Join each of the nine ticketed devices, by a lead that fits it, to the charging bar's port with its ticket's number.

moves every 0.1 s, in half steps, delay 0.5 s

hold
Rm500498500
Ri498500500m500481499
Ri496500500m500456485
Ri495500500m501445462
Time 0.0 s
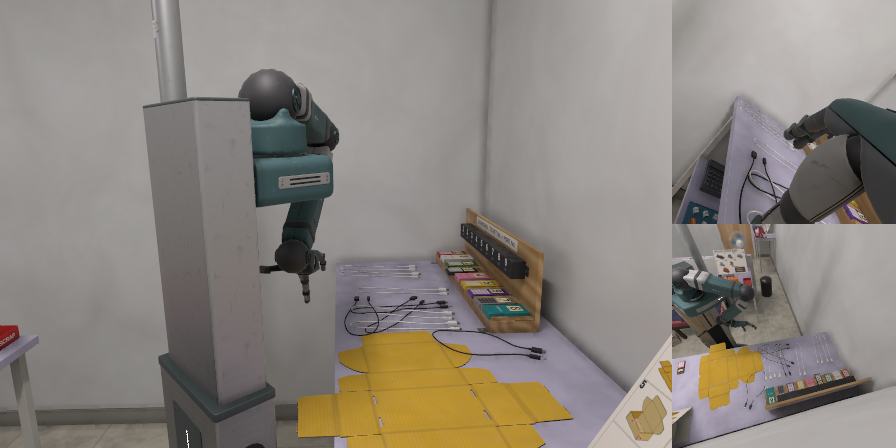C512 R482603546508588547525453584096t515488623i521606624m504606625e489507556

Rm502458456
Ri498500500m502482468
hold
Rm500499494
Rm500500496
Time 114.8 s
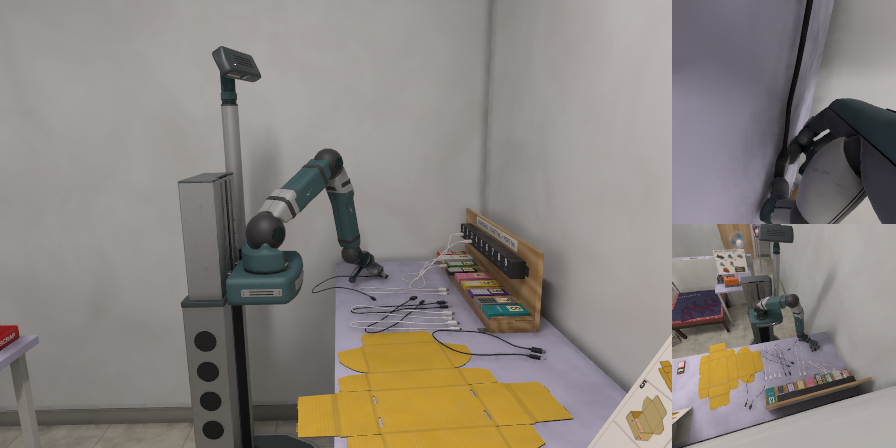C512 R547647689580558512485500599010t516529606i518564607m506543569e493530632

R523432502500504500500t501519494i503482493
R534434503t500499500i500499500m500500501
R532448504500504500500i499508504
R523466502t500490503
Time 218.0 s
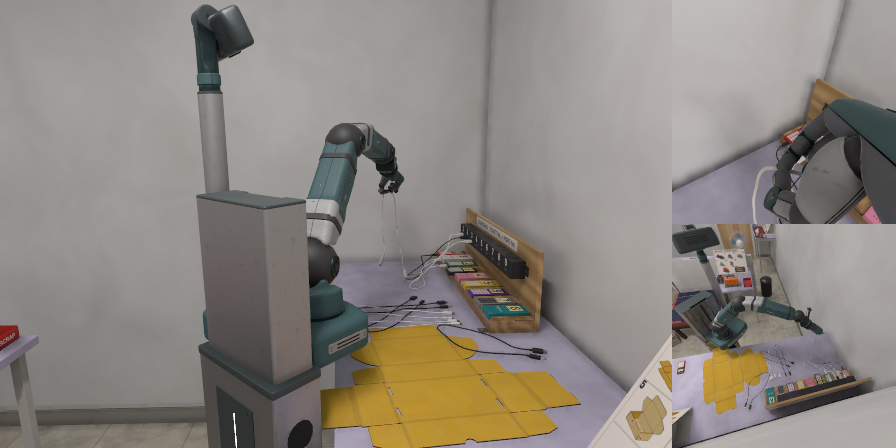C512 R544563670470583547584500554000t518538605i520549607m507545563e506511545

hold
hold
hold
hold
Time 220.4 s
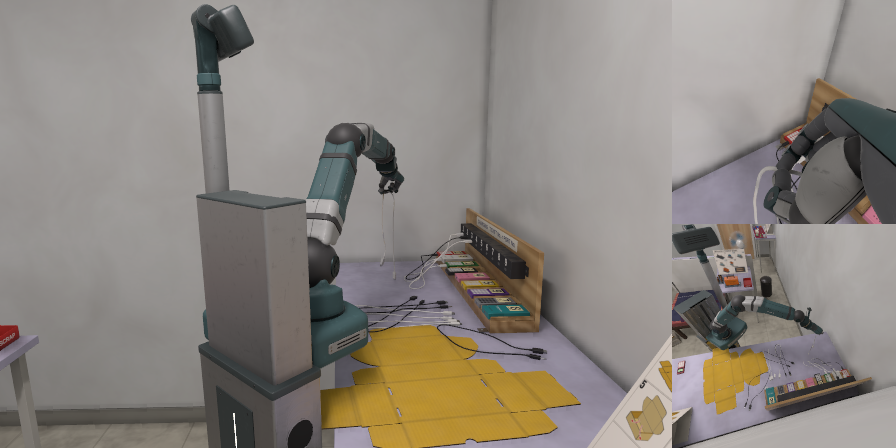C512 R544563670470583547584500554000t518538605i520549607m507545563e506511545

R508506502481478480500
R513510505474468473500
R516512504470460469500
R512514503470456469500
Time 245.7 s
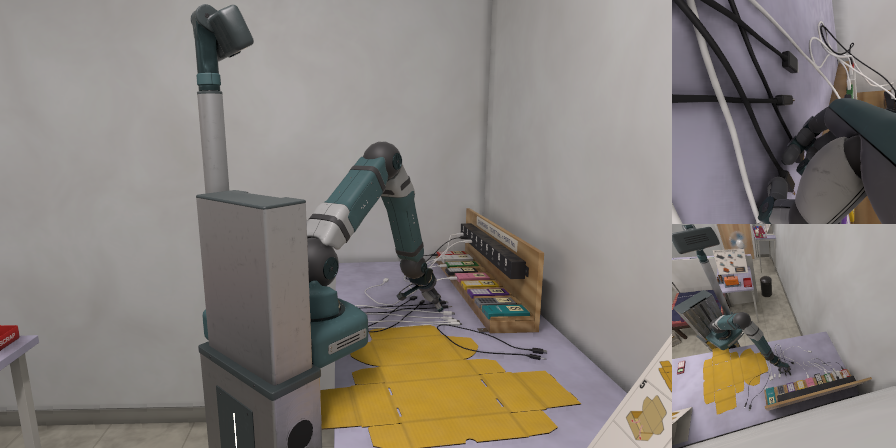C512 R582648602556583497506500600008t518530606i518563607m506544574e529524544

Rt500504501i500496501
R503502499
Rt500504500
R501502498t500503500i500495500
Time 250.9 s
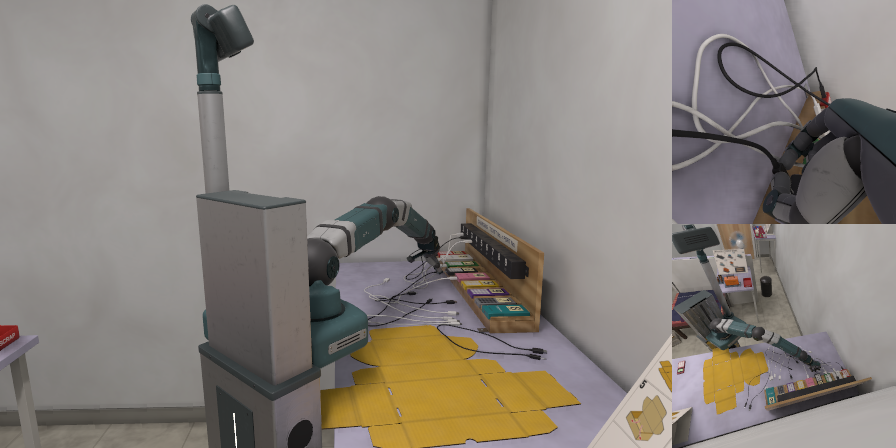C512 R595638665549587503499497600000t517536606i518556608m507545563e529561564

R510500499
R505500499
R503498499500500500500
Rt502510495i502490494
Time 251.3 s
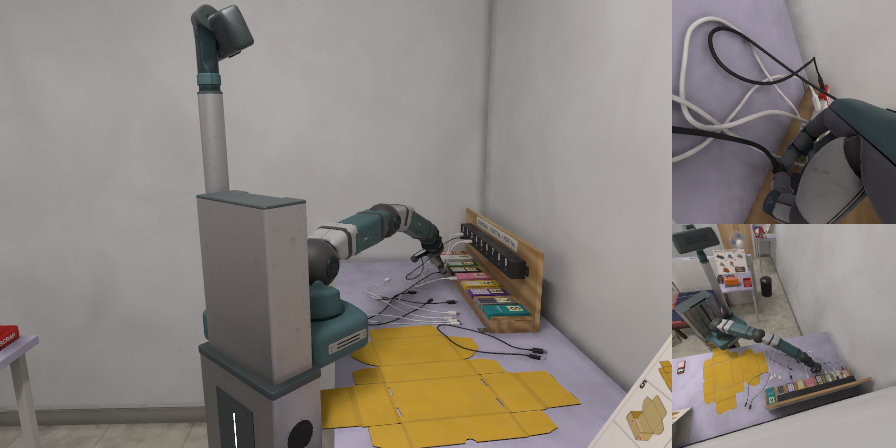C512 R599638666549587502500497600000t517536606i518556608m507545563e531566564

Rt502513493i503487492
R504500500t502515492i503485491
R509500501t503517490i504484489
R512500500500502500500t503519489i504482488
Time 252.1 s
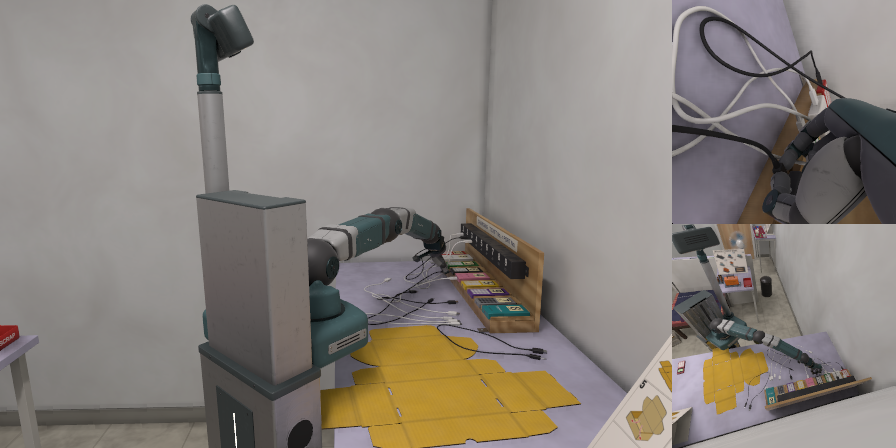C512 R601638666549587502501497600000t517536606i519556609m507545563e532569564

hold
R500500500t503519488i504482487
Rt501512493i502490492m500499504
Rt500501499i500501497m500499509
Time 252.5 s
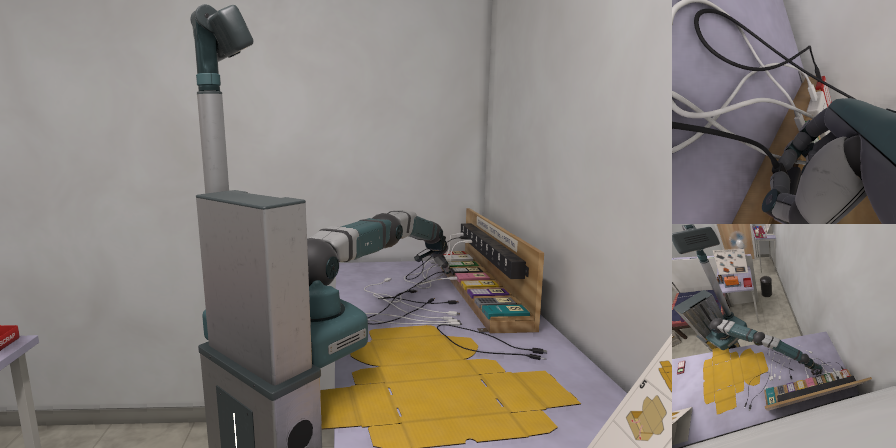C512 R602638666549587502502497600000t518536606i519556609m507545563e532573563

R500500500501498498500t500495502i499507499m500501508
R495500501502492489500t500494502i499507500m500500504
R486502501503484479500t500493502i499507501m500500502
R479502500505476466500t500498499i500502500m500500502
R478502499505472459500m500499503
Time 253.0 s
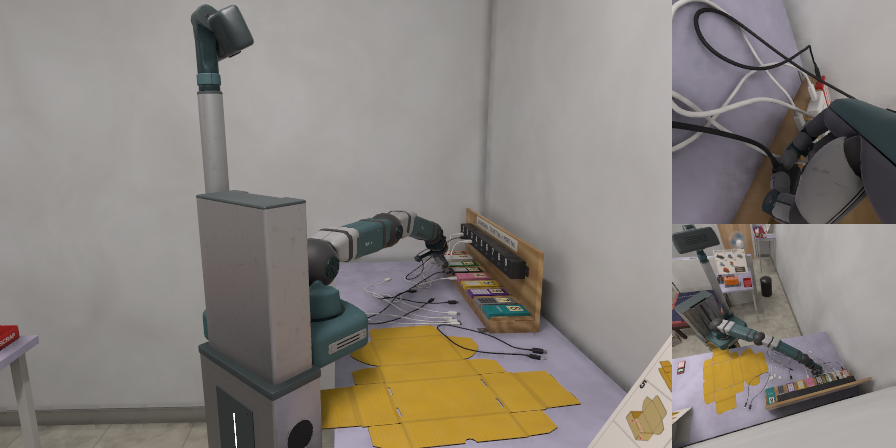C512 R602638666549587502502497600000t518536606i519556608m507544564e532573563

R478504499504472456500i500499500
R478504499504474456500
R480504498504480461500
R488502498503486471500
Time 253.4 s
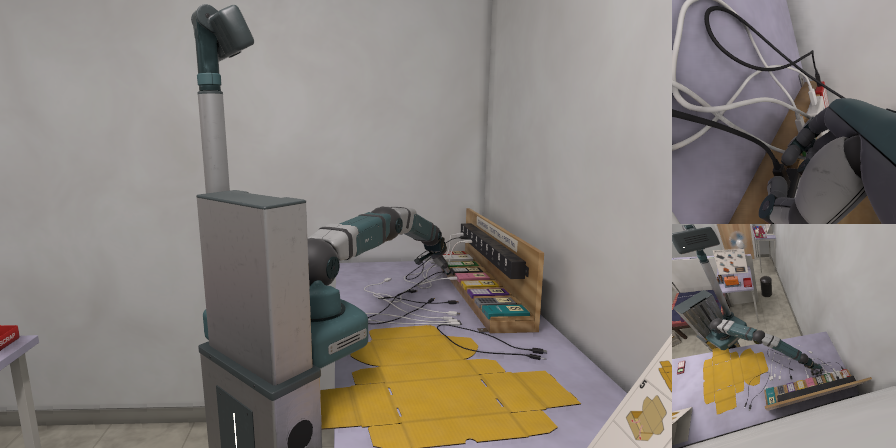C512 R602638666556583506496496600008t518530608i518563608m507544571e532566563

R494502499502494485500
R498500499500498496500
R500500500
hold
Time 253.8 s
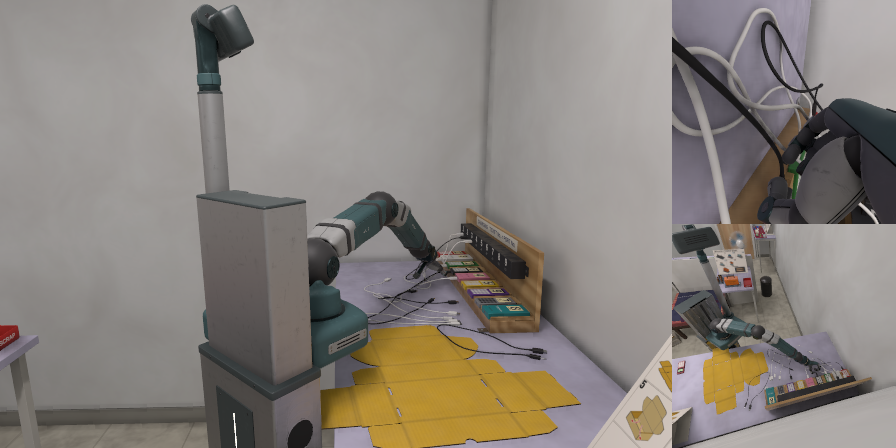C512 R597638666576561522474497597008t518530606i518564608m507543574e529557563

Rt500504500i501495500
hold
Rt500504500i500495500
Ri500495500
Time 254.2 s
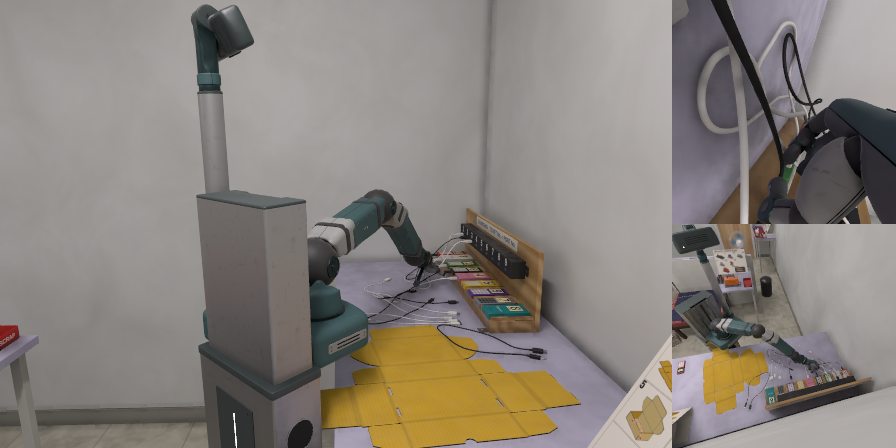C512 R596638666582550528468500595008t518530606i518564608m507543574e528556564

Rt500502500i500495500
Rt500502500i501495500
Rt500503500i501495500
Rt500503500i501495500
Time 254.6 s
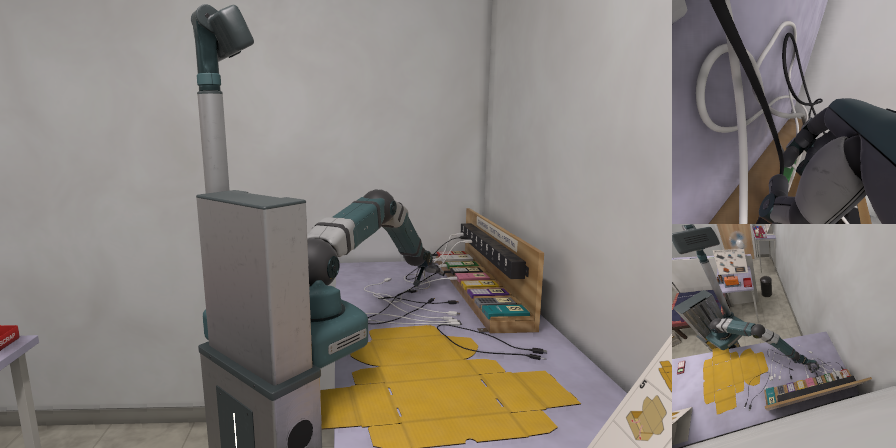C512 R596638667582550528468500595003t518533606i519559608m507543574e528556564

Rt500503500i501495499
R507500500t500504499i501495498
R516500500500502500500t500502499i500498499
R521500500t501507496i501493496m500500499
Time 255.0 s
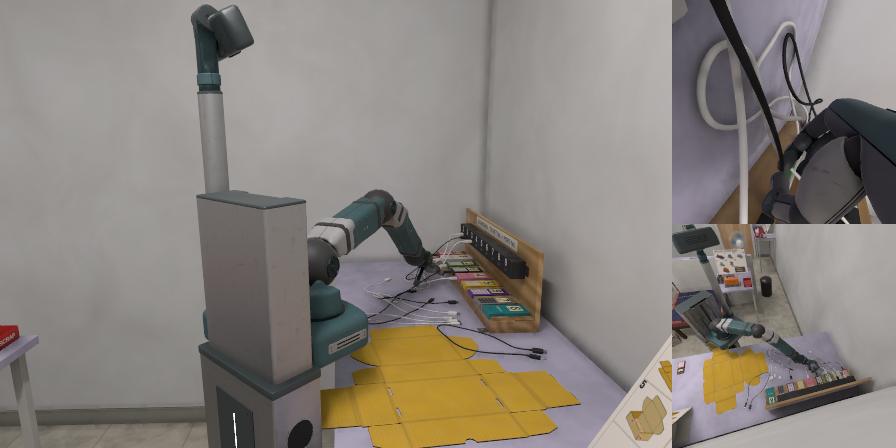C512 R596638666582550528468500595000t518536606i519554608m507543574e528556564

R525500501500502500500t501514492i502487491m500500497
R527498502501502498500t502519488i503482487
R529498503501502498500i502483488m500500497
R534498501500504500500m500500497
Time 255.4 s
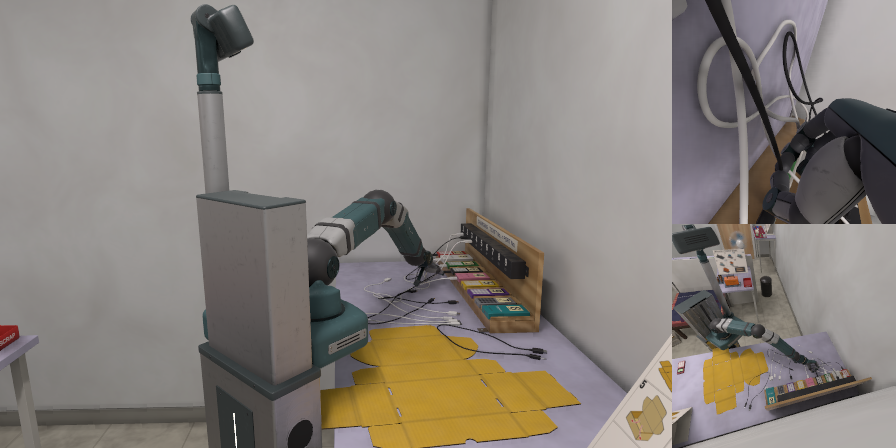C512 R596638666582550527468500595000t518537607i520551608m507543574e528556564

R537498500i503484490m500500497
R531498502t502517491m500500497
R529496503m500500497
Rt502516492m500500497
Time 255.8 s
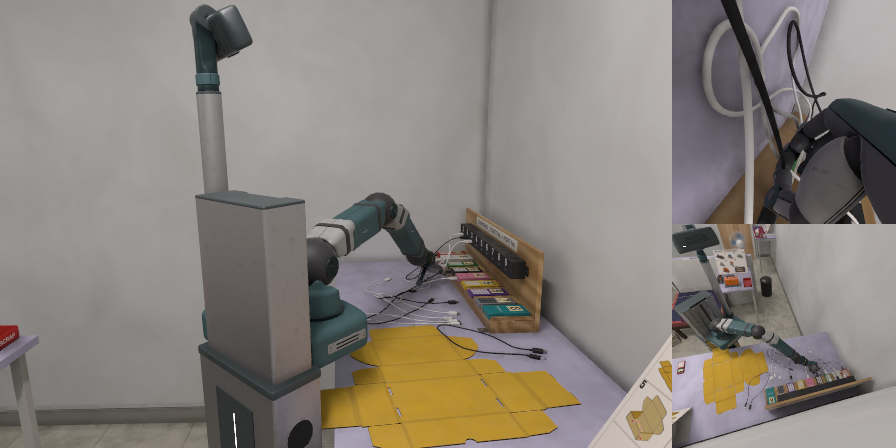C512 R599638667583550526469501595000t518539604i520550605m507543571e529558564

Rm500500497
R528498504i503484492
R525498505t502512495i502488495m499500500
R520498505t501501501i500501501m500500505
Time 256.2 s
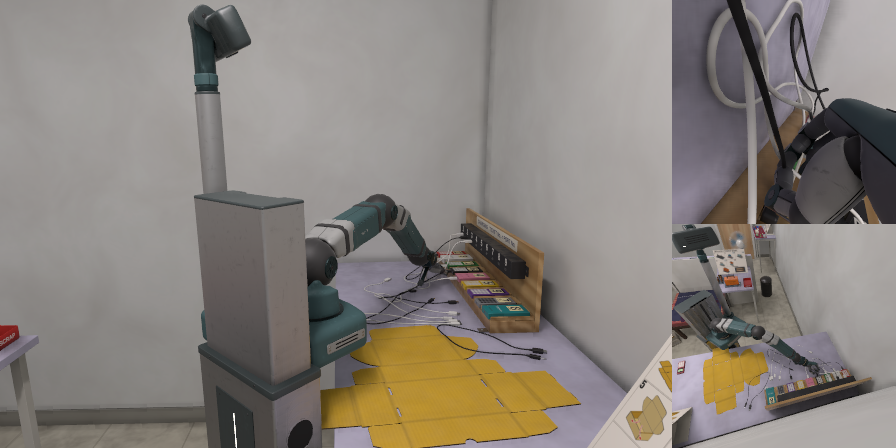C512 R600638666583550525470501595000t518540603i520550604m507543568e530560563

R517498503t500491503i498511503m500499506
R511500502500500500500t499489504i497513504m500500504
R504498505t499487506i497514506m500501506
R500498504t500494502i497513508m500500502
R494482506500502509500t500499500i497513508m500500502
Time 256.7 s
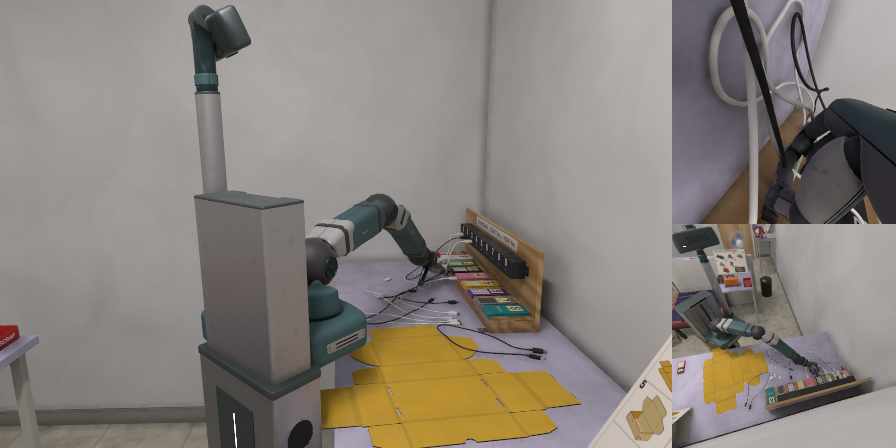C512 R600638666583550525470501595000t518540603i520551604m507543565e530559563

R475468507496504519500i500501501m500500501
R467454506495510534500i501496499
R468460505491518548500
R473466503489520547500
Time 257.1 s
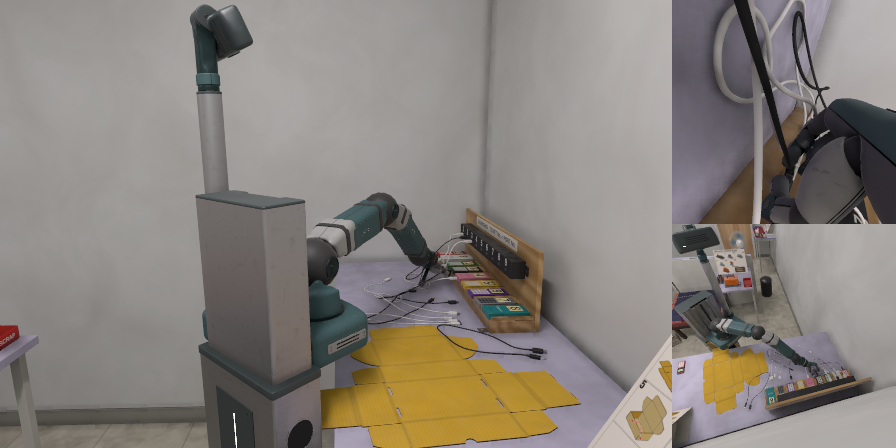C512 R601638665583550526470501595005t517531606i519559602m506543571e530558563

R480474502490518538500
R489486499494512522500
hold
R503498499499502502500
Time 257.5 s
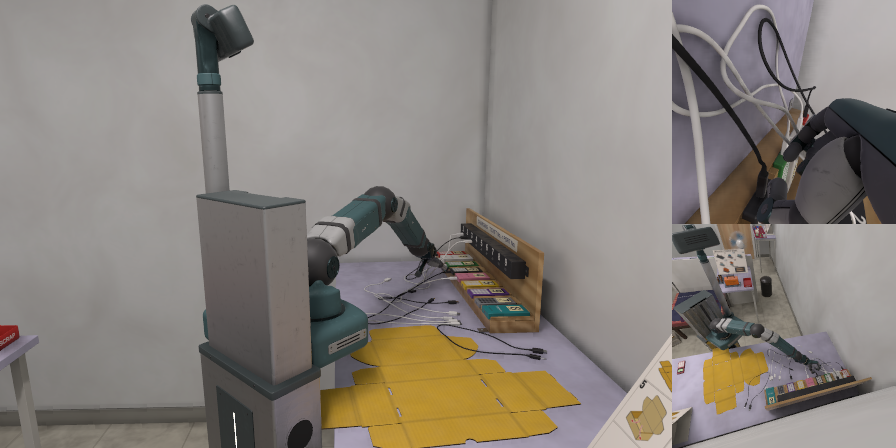C512 R597632666576561521474499596011t517530606i517567609m507543573e528553563

R503500499
hold
R498500499t499496500i499504499
R485494489500498500500t499495500i499505499
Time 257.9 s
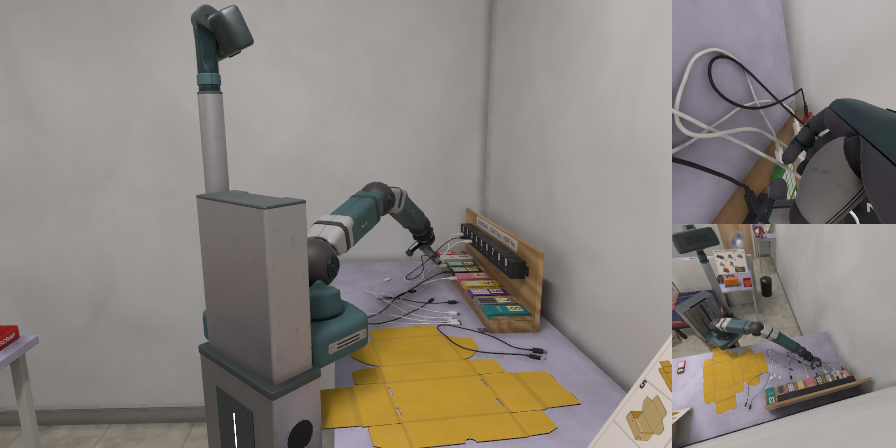C512 R592628666559580508486500599009t517530606i518565608m507543574e527551563

R467488477i499504500
R447488460502494497500t500497500
R430498446501490494500
R421512436501488491500
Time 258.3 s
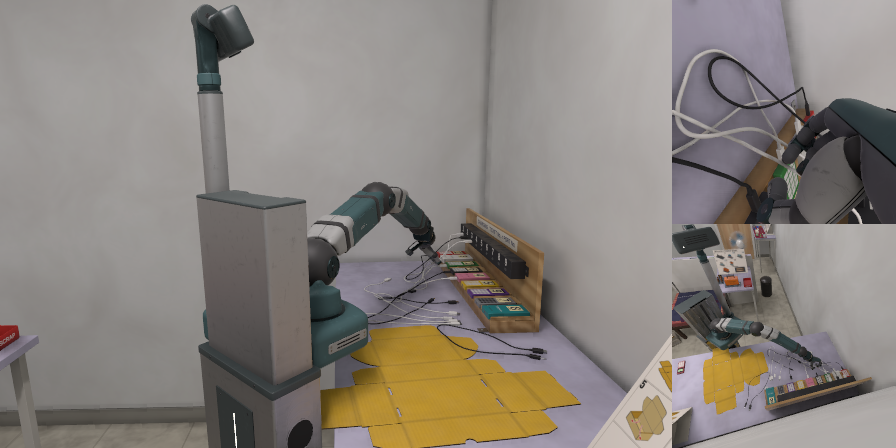C512 R592628666558581508487500599009t517530606i518565608m507543574e527551563

R423524433502486489500
R436526443502488489500
R455520458501490491500
R476512477
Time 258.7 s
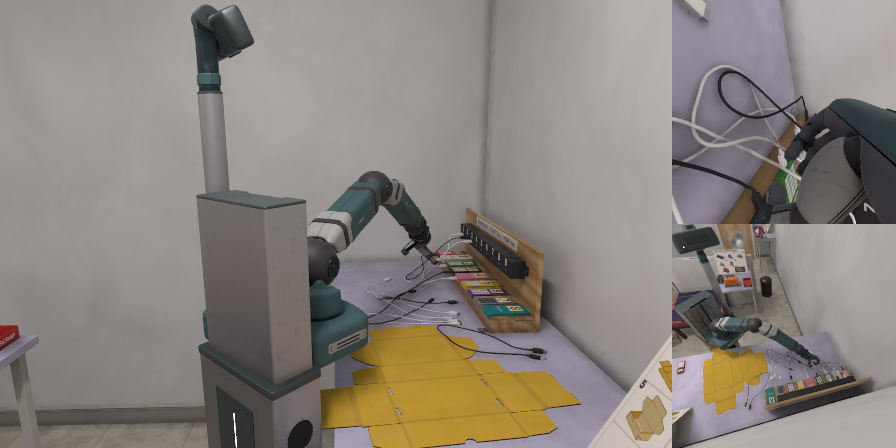C512 R585626661559580510485499599016t517525606i517569608m507543574e524541560

hold
hold
hold
R513498485501502498500t500503500i500498500
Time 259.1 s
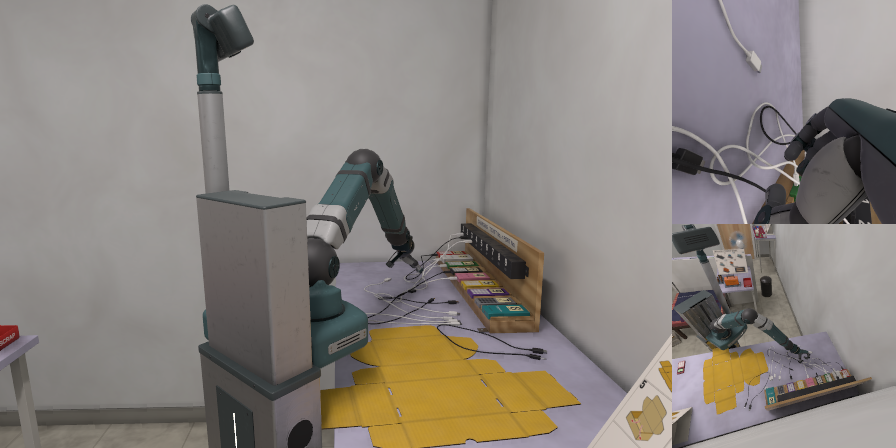C512 R570630648564575517475499597017t517524606i517569608m507543574e517527555

R528498468501502494500i500496499
R544498447503504490500i500498500
R554498430503506486500t501504499i501495498m500500499
R558498423503508486500t500499500i500500501m500500501
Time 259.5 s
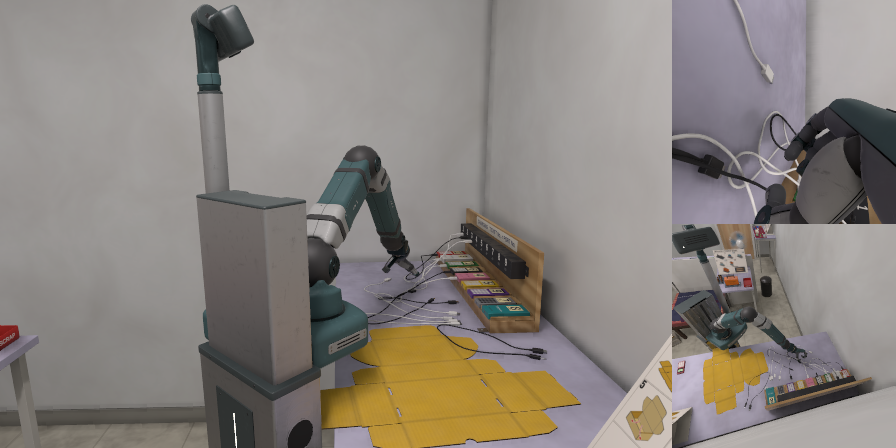C512 R567631645565574518473500596017t517524606i517569608m507543574e516526554

R554498425503508486500t500499500i500501500
R542498439502506488500t500499501
R530498455501504491500i500501500
R517500475
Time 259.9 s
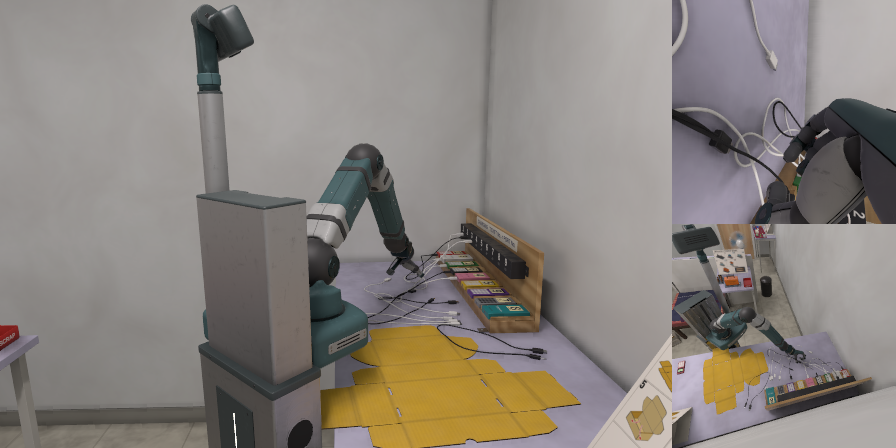C512 R572631639568571518475500597013t517527606i517567607m507543574e519524552

hold
hold
R503500499500500500500
hold
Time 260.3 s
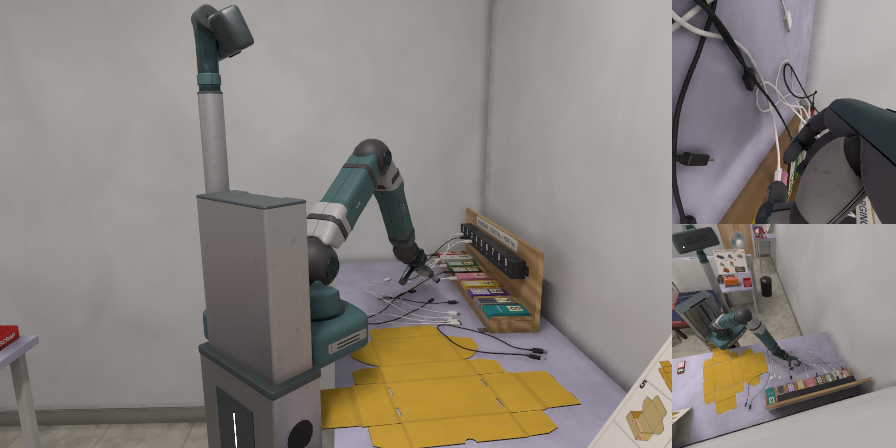C512 R582630624576563516480500598013t517527606i517567607m507543575e523521547

R500500500
R496502502t499489501i499512500
R491508504503498499500t498483510i498520514
R487512506505498499500t498480516i498519517
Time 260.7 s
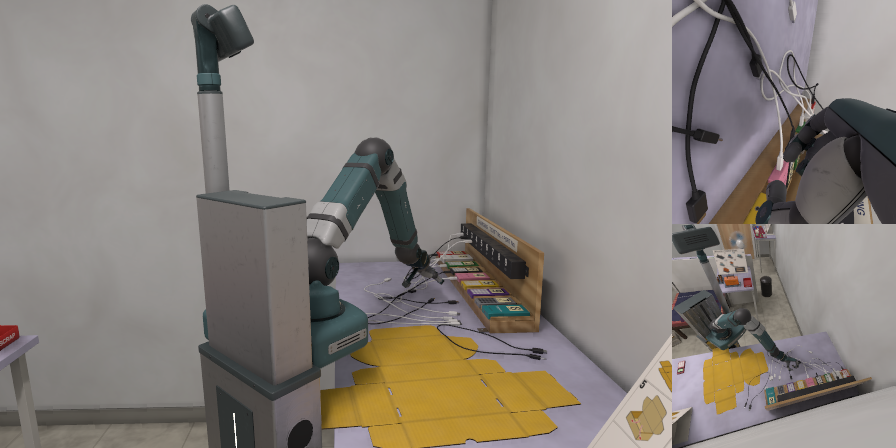C512 R585630621577562515481500598013t517527607i517567608m507543575e524521546

R486514508508498498500t499485515
R486514508t502492508i500504505
R486514508505498499500t500497502
R486514508507498500500
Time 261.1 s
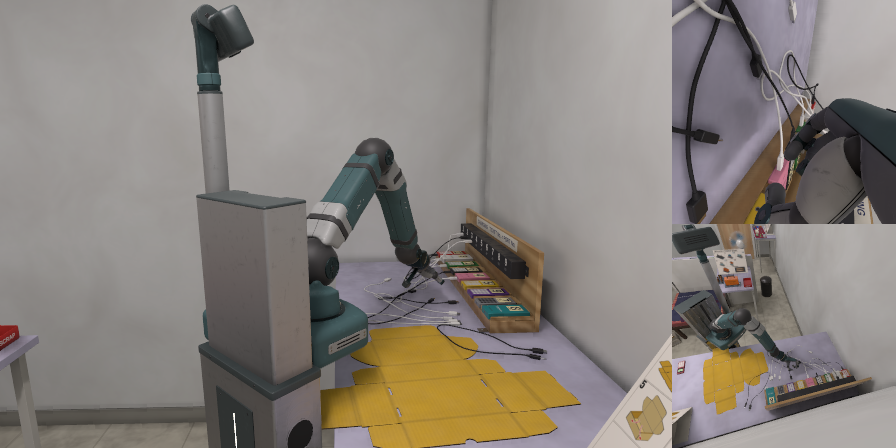C512 R584630621577562515481500598021t517522608i517573608m507543575e524521546

R484514507507498500500
R484514507505498499500t499499500
R486514508505498499500
R487512506505498499500
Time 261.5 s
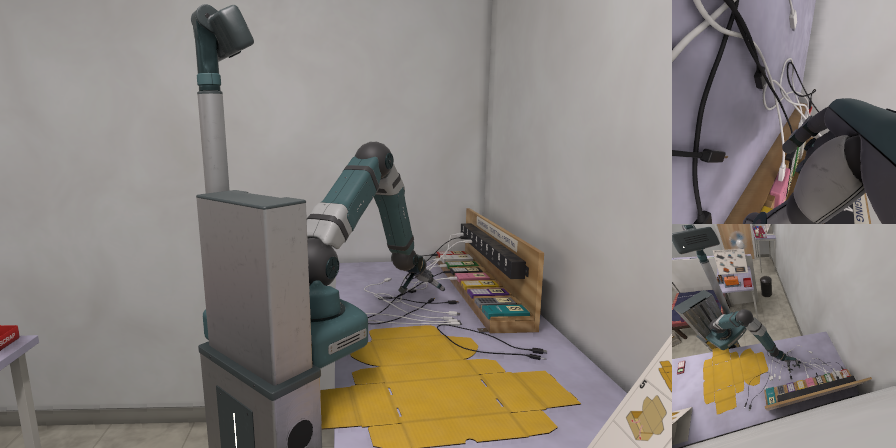C512 R581633623578560519480496598048t517504624i515590625m507543575e524523548

R487512506505498499500
R490510506
hold
R498500499502500501500
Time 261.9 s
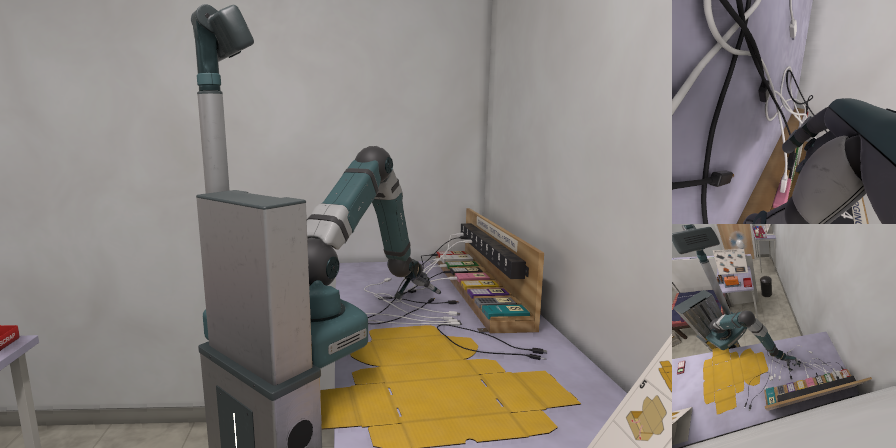C512 R578636625578558522478492597048t515503624i515590625m507543575e524526551

hold
R500500500
R500506500
R500518500
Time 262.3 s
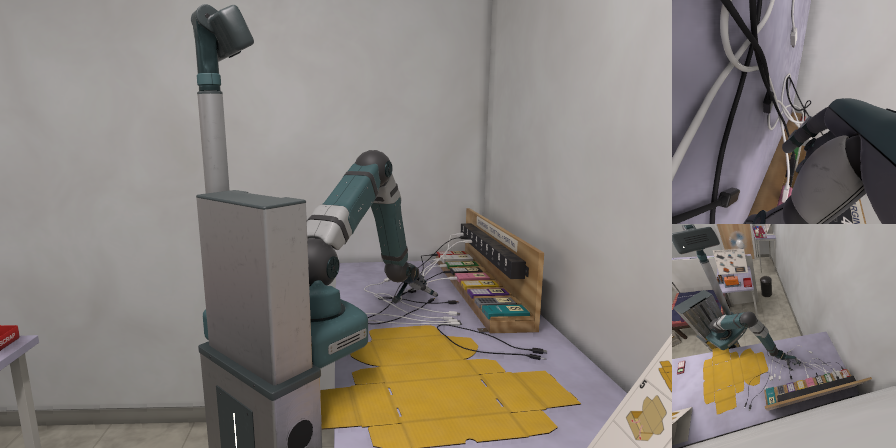C512 R576638626578557525477489597049t515503624i515590625m507543575e524529553

R500526500
R501524498
R502518492500502500500
R505508482
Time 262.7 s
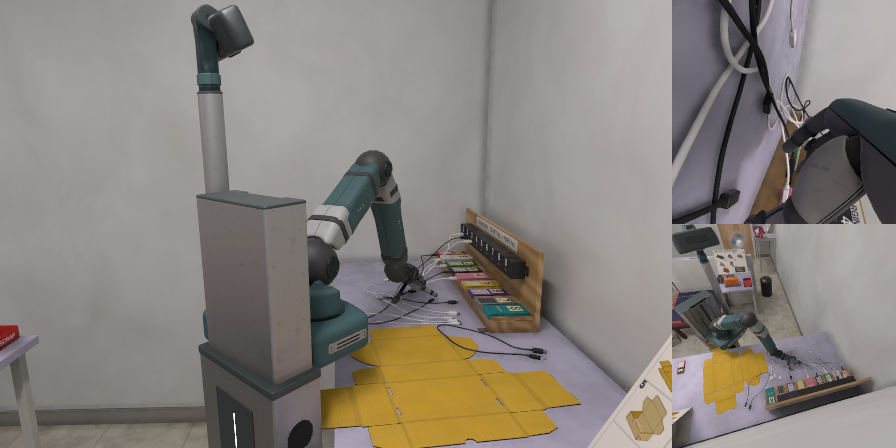C512 R576639626578557525477488597049t515503624i515590625m507543575e524529553

R507502476500504500500
R507500472
R506500478500504500500t502499500
hold
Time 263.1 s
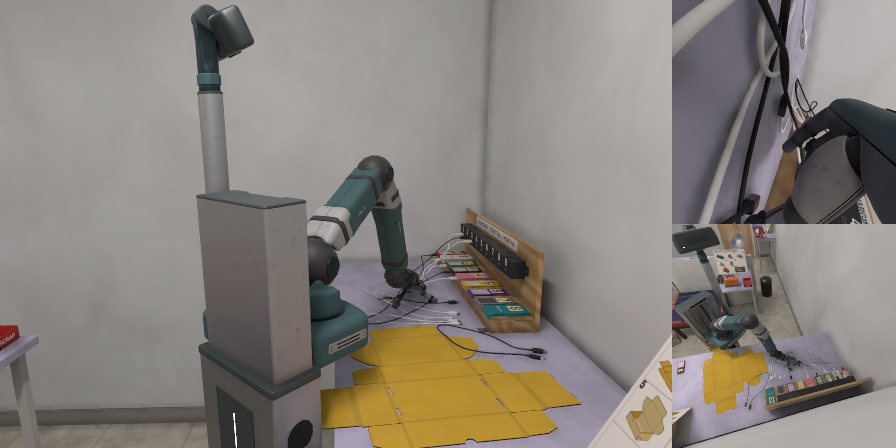C512 R576643626578557525478488597049t515503624i515590625m507543575e525532555

hold
Rt502499500
hold
R501500498497500501500t502503497i500494491
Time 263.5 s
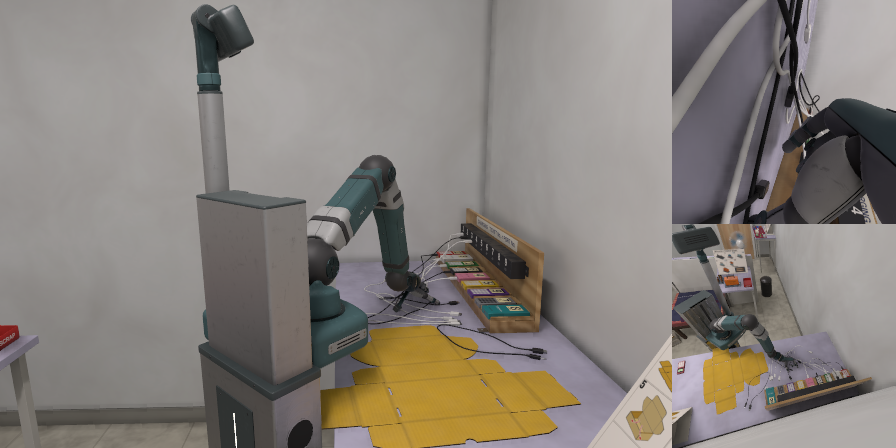C512 R577644621579557523480488597048t514504624i515590625m507543575e526532554

R500500496494498499500t502509490i500489482
R500500493491498499500t501511483i501490483
R501500491489498498500t500509485i501491490
R501500491489498498500t500509491i501490498
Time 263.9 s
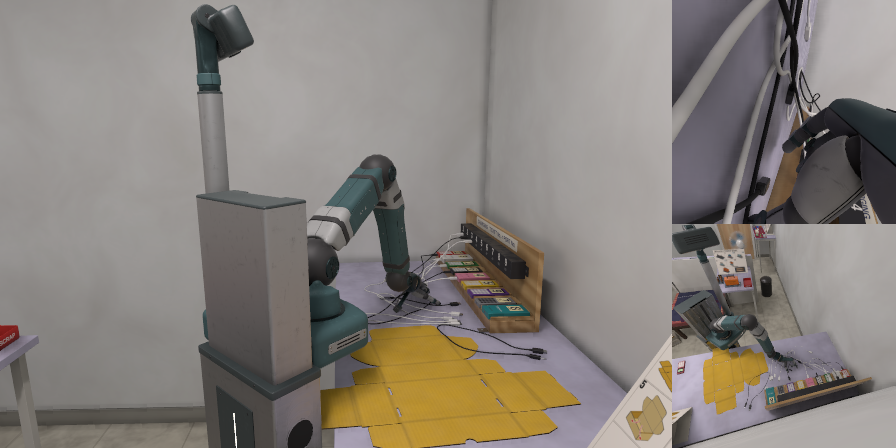C512 R577644620579557523480488597048t514504624i515590625m507543575e526532553

R502502492489498498500t501510497i501495500
R506504494491498499500t501505499i501495500
R508506498t500502500i500497500
R511510502500502500500i500497500
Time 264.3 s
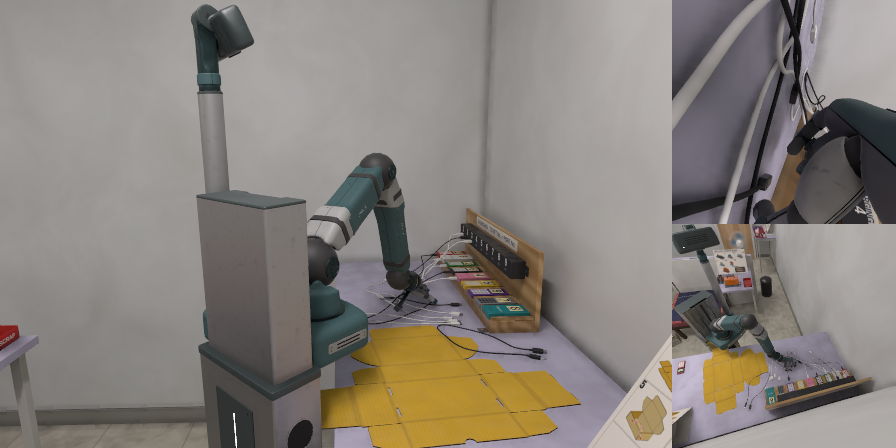C512 R578644619579558521479493598031t516514612i516578608m507543575e526531553

R511510502t500501500
R510508503t500500499
R508508502t501505498i501495498m500500498
R508508502t500501500i500498500m500500499
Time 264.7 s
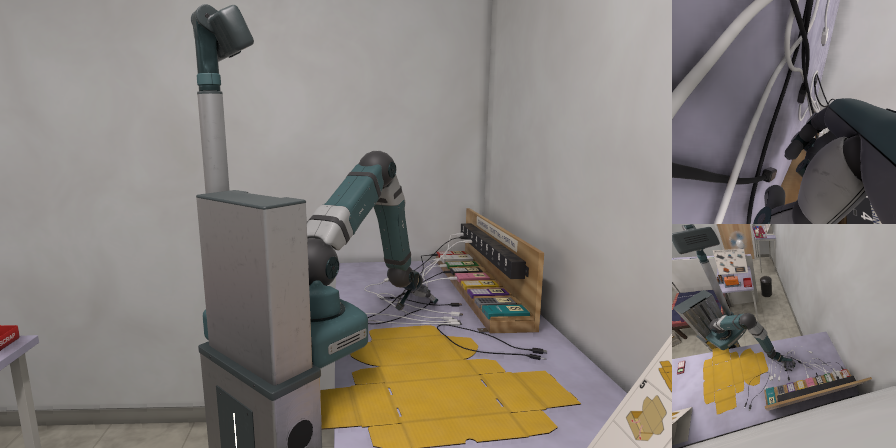C512 R578645617579559518478500597019t517523606i517570608m507543575e526529552

R504504500t501505499i501495498m500500498
R501500498500500500500t500501501i499503501m500500501
hold
hold
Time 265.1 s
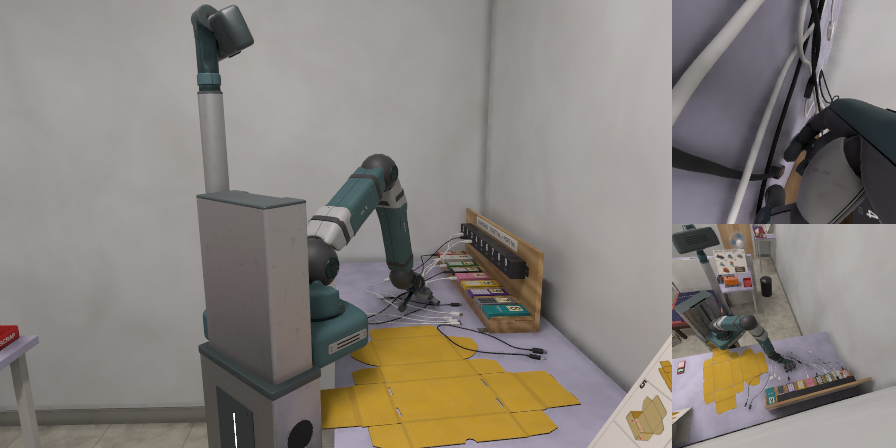C512 R580647618579559517479500598017t517524606i517568608m507543575e527531552

Rt501504501i500496501
hold
Rt501504500i501495500
Rt501503500i501494500
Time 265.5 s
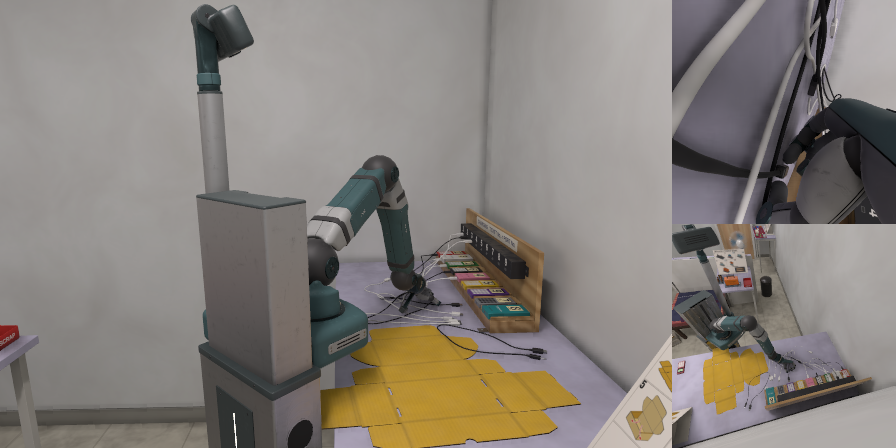C512 R581647618579559517479500598012t517527606i518565607m507543573e528532552

hold
Ri501494500
Rt500500499i500497498
Rt501508496i502490495m500500498
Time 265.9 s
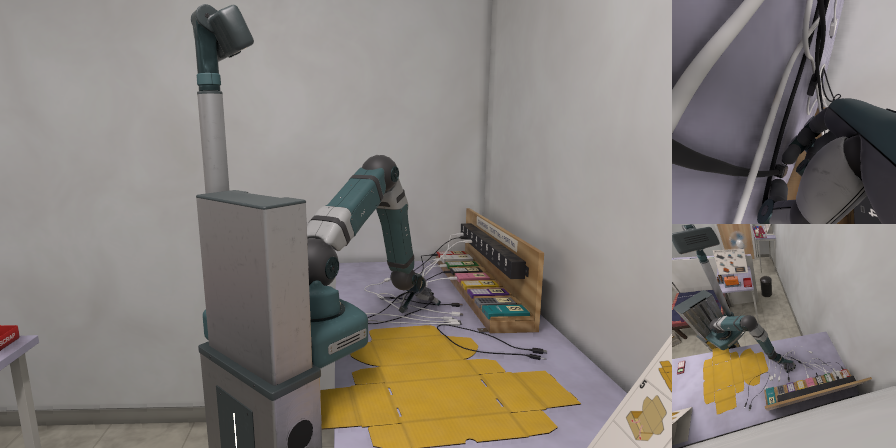C512 R581647618579558517479500598009t517530607i518564608m507543574e528532552

Rt502516492i503484490m500500497
R500502500t503519490i504483489m500500497
Ri503483490m500500497
Rt502518490i503483489m500500497
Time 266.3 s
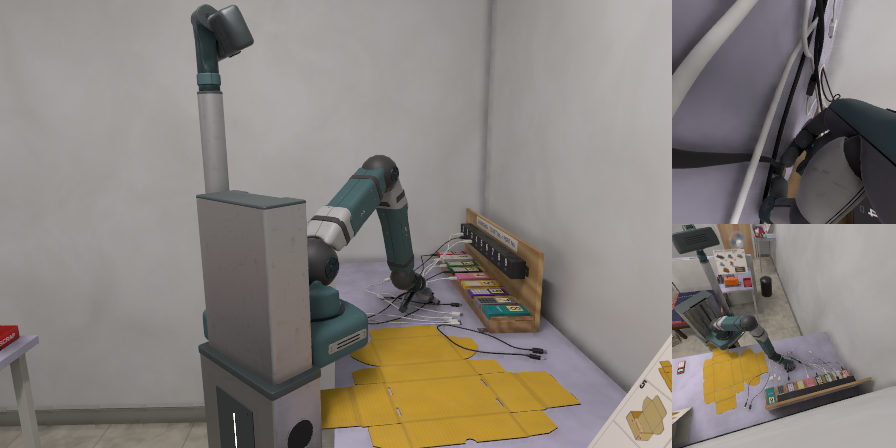C512 R581647618579558517479500598005t517531607i518559609m507543574e528532552

Rm500500497
Rt502518489i504482488m500500497
hold
Rm500500498
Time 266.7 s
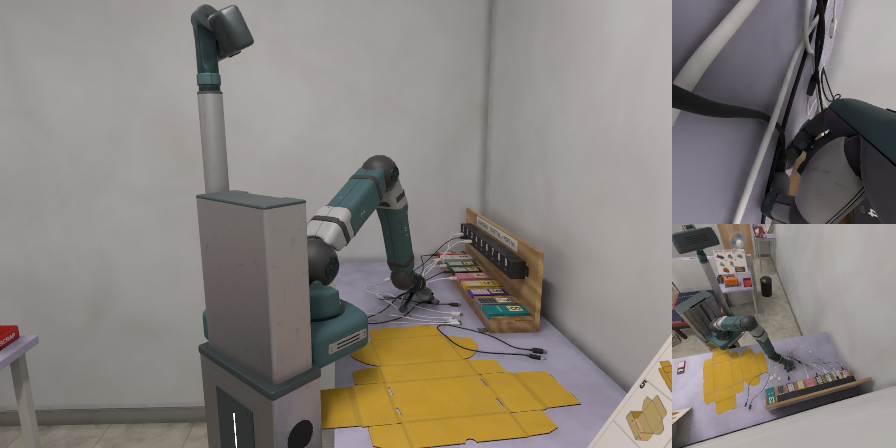C512 R581647618579558517479500598000t518535605i519556607m507543571e528532552

Rt501511494i502489493m500500501
Rt500502499i500500498m500500502
Rt500497500i499505499m500500506
Ri497506500m499500506
Rt500497501
